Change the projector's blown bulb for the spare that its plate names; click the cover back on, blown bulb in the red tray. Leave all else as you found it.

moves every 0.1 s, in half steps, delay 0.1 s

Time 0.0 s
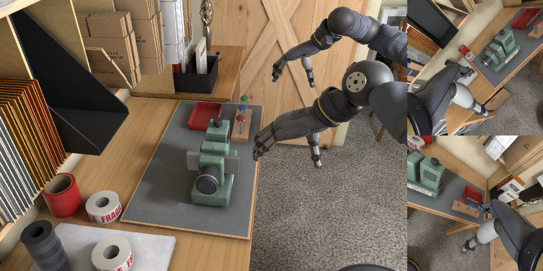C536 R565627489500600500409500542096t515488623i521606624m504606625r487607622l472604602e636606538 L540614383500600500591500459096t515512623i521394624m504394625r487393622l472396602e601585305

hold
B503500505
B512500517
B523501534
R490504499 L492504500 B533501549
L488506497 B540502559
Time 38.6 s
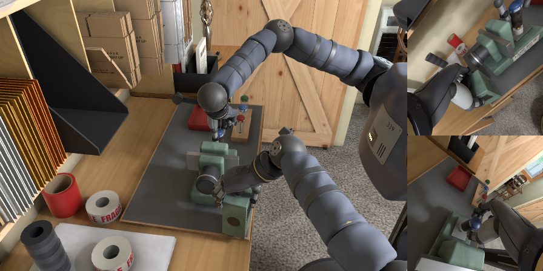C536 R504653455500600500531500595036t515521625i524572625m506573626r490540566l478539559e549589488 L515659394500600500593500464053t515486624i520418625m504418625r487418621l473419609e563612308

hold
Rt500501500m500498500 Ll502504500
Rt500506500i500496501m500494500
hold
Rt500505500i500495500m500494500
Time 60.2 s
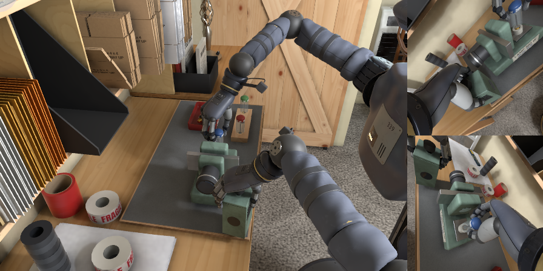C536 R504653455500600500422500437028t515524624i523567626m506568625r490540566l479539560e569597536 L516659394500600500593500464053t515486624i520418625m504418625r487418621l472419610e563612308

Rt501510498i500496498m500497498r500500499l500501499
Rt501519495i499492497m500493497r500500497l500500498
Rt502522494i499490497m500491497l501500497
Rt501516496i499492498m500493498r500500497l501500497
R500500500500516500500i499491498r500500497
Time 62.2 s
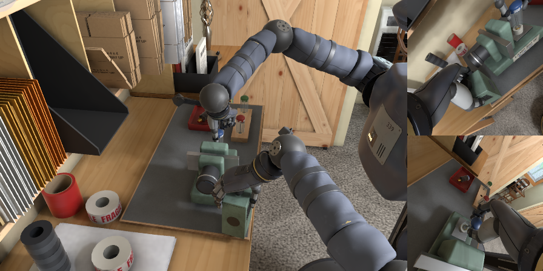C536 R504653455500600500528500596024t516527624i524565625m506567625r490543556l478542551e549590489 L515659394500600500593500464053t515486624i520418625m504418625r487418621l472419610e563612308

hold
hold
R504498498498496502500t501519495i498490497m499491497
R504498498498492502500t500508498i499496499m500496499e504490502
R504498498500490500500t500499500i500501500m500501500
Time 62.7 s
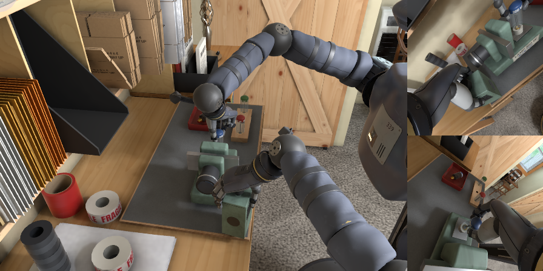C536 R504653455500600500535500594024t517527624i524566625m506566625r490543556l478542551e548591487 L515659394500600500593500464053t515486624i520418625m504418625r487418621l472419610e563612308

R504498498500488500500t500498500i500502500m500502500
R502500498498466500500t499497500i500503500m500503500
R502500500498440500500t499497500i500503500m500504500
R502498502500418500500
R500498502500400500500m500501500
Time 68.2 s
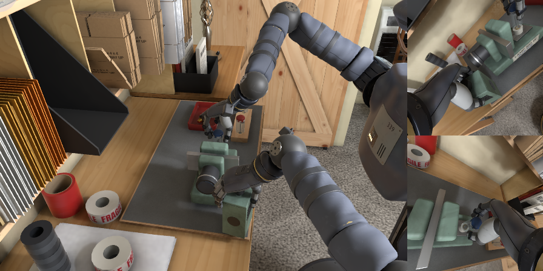C536 R504654454500600500411500546036t515521624i524573626m506572625r491540561l478540556e559584511 L515659394500600500593500464053t515487624i523419625m504418625r487418621l474418609e563612308

R500500502500396500500e539530584
R500500502498404500500r500500502
R500500500498412500500r500500502l500500501
R498500500498422500500
R496500502498436500500r500500502
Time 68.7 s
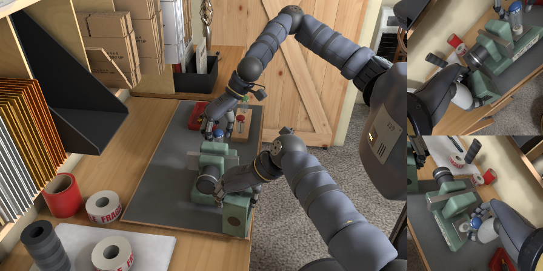C536 R505653454500600500410500457036t515521624i524573626m506572625r491540564l478540558e568592532 L516659394500600500593500464053t515487624i521419625m503418625r486418621l472419609e563612308

R498500502500462500500l501499501
hold
hold
hold
hold
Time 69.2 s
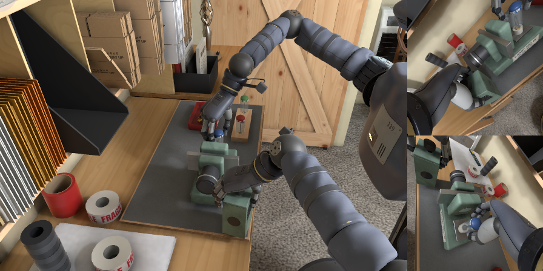C536 R504653455500600500422500437036t515521624i524573626m506572625r491540566l479539560e569597535 L516659394500600500593500464053t515487624i521419625m503418625r486418621l472419609e563612308

hold
R502502502
R502502502
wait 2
Rt500505500i500494500m500495500 Lm500518496r501508499l501503500
hold
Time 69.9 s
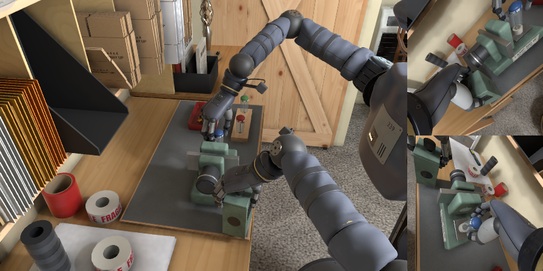C536 R504654455500600500422500437036t515521624i524572626m506572625r491540566l479539560e569597536 L516659394500600500593500464053t515487624i521419625m503418625r486418621l472419609e563612308

Ri500494500m500495500
Rt500504500i500496500m500495500
Rt500504499i500496499m500497499
Rt501516496i499491497m500492497r499500498l500500498
Rt502527490i498486495m500488494r500500497 Ll502504500
Rt503530489i498485495m500486494l501500497
R502498500500516500500t503530489i498484495m499485494r500500497
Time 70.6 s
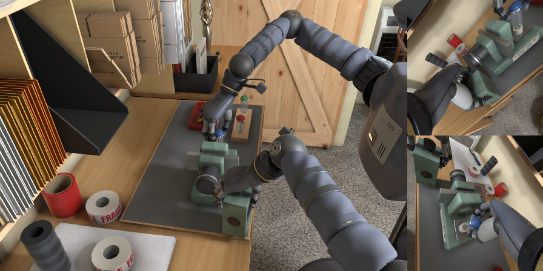C536 R504654455500600500422500437024t515527624i524566625m506567625r490540564l479539558e569597536 L515659394500600500593500464053t515487624i521419625m503418625r487418621l472419609e563612308

R502498500500546500500r500500497l501501497
R502500500500572500500t503529489
R502500500500588500500r500500497l500500498
R500500500500598500500r500500497l500500498
R500500500500604500500
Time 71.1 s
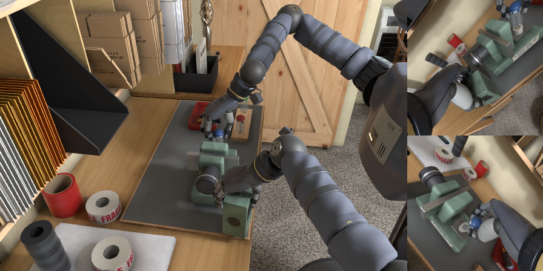C536 R504654455500600500400500491023t515528624i525566625m505567625r491540560l479540554e567591530 L516659394500600500593500464053t515487624i521419625m503418625r487418621l472419609e563612308

R500500500500606500500
R502500502500608500500i497484495m500485494r499501498l500501498e459480405
R502500502502608500500
R502500502502608498500
R502500502500608498500
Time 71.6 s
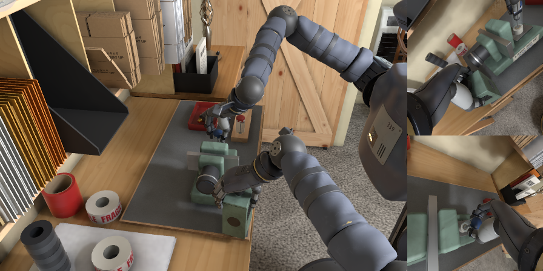C536 R504654455500600500440500580023t516528624i524566625m506567625r490541557l479541552e556585507 L515659394500600500593500464053t515487624i521419625m503418625r487418621l472419609e563612308

R502500502500606500500r500502499l500501499e474518428
R504500502500600500500
R504500502500588500500e487516453
R504500500500564500500t501518495i498490497m500491497
Rt500503500i500498500m500499500r500499500
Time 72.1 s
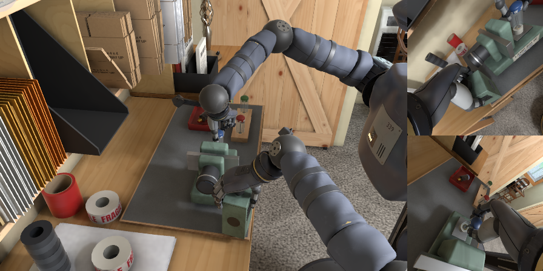C536 R504654455500600500528500596023t516528624i524566625m506566625r490542556l478542551e549590489 L515659394500600500593500464053t515487624i521419625m503418625r487418621l472419609e563612308

R504498502500502500500t499499500i500501500m500501500l500499501
R504500500500492500500t499498500i500503500m500503500
R502500500500482500500t499498500i500504500m500504500
R502500500500458500500t499496500i500505500m500505500r500500502l501500501
R500500502498434500500i499504500m500503500r500500504l500500503
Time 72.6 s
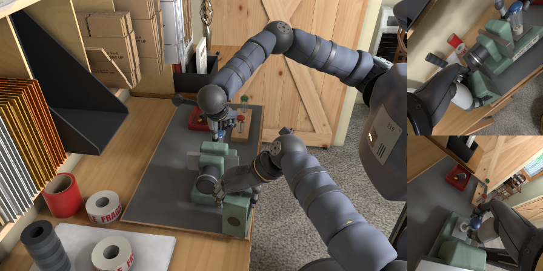C536 R504654455500600500525500597031t516524625i525569626m506570625r490541556l478541551e549590487 L515659394500600500593500464053t515487624i521419625m503418625r487418621l472419609e563612308

R500498502498412500500r500499503l500499503
R500498502500398502500t500499500r500499506l501498506e527470560
R502498500500394502500l501499504
R502500500500394500500r500500504l501499504
R500500500500394500500r500500502
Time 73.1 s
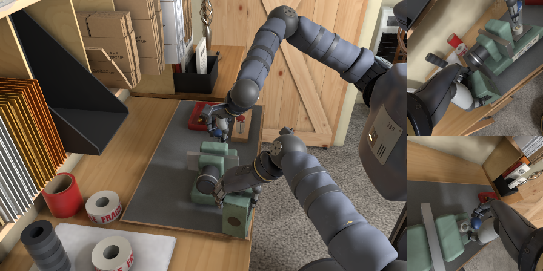C536 R504654455500600500439500579036t515521625i524573626m506572625r490540563l479539558e555584501 L516659394500600500593500464053t515487624i521419625m503418625r487418621l472419609e563612308

R500498502500392500500t500501500r500500502l500500502e541508595
R502498502500392500500
R502500500498396500500
R500502500498404500500
R498500502498412500500 Li499532492m502518495r501508500l501504501
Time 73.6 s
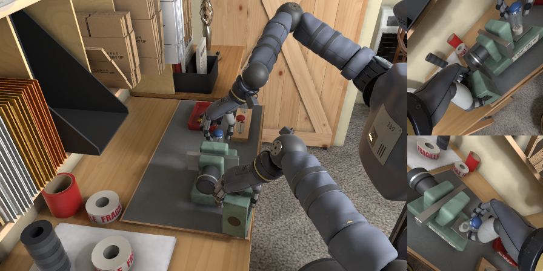C536 R505654455500600500401500490036t515521625i524573626m506572625r490540566l478539560e565588526 L516659394500600500593500464053t515487624i521419625m503418625r487418621l472419609e563612308

R498500502500422500500e520530539
R498500500500432500500
R500500500498458500500 Lr501508499l502502500
R500500502498486500500
hold
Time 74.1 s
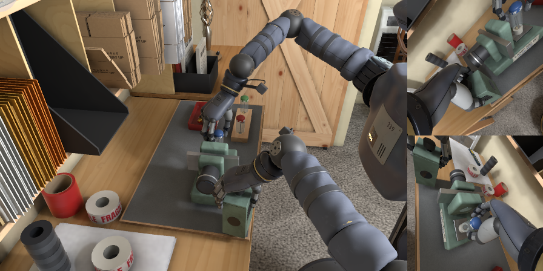C536 R504654455500600500422500437036t515522625i524573626m506572625r490540566l479539560e569597536 L515659394500600500593500464053t515487624i521419625m504418625r488418622l472419610e563612308

Rt500504500i500496500m500497500
Rt500505500i500494500m500495500
Rt499505500
Rt499505500i500494500m500495500
Rt500501500i500499500m500499500
Rt501511497i499494498m500495498r500500499l500500499
Rt502523492i498489496m500490495r500500497l501500497
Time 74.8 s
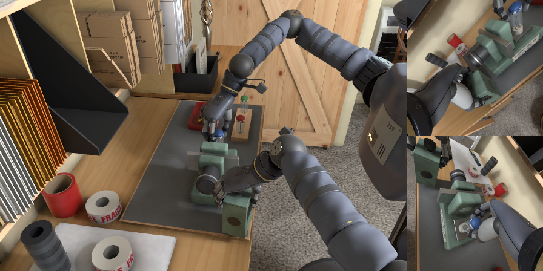C536 R504654455500600500422500437026t515526625i524567626m506568626r490540566l478539560e569597536 L516659394500600500593500464053t515487624i521419625m505418625r488418622l472419609e563612308

Rt503531488i498484495m500485494
R500498500500504500500r500500497
R500498500500528500500i498484495r500500497l501500497
R500498500500556500500m499485494
R502500498502578500500r500500497
R500500500500590500500r500500497l500500498
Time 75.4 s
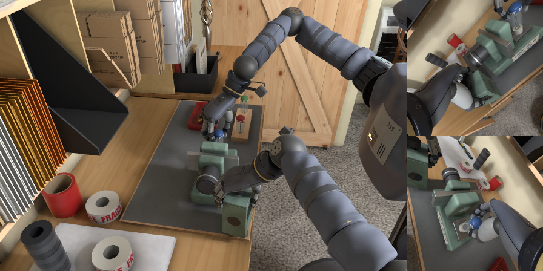C536 R504654455500600500411500455023t516528624i524566625m506567625r490540561l479539555e569594534 L516659394500600500593500464053t515487624i521419625m505418625r488418622l472419609e563612308

R500498500500598500500
R500500500500604498500
R500500500500606500500r500501498l500501498
R502498502500608500500
R502498502500608500500
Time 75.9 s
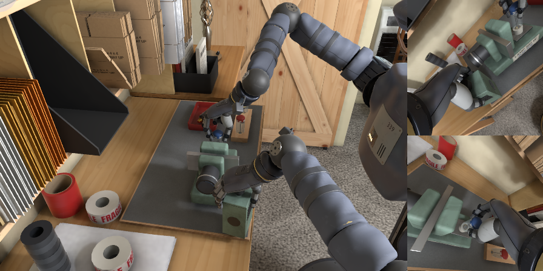C536 R504654455500600500411500545023t516528624i524566625m506567625r491540558l479539553e559586515 L515659394500600500593500464053t515487624i521419625m505418625r488418622l472419609e563612308

R502500502500608500500r499501499l500501499e467502412 Lm500518496r500508499l503503500
R502498502500606498500
R502498502500606498500
R504500502502598500500t505529489r500502499l500501500
R506498502502584500500e486520457
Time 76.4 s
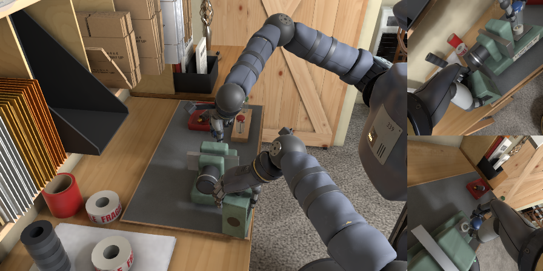C536 R504654455500600500493500600023t513528624i524565625m506567625r490541556l478541551e550588493 L515659394500600500593500464053t515487624i521419625m504418625r487418622l473419609e563612308

R508498502500556500500t510530489i497487496 Ll500503501
R508498500498524500500
Rt515529489i496486496m499484494
Ll502502500
Rt516528489i497487495m499485494
